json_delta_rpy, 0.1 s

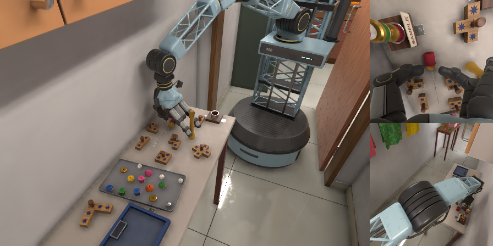R 894 -195 727, -7 4 -100, 3 100 4, 31, tips 0 -28 158, 30 125 157, 0 26 160, -30 125 157. Base. Camera 1487 328 1357, -62 -47 -63, -60 80 -1

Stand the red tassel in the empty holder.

{"arm": {"position": {"x": -1.1, "y": 0.4, "z": -4.5}}}
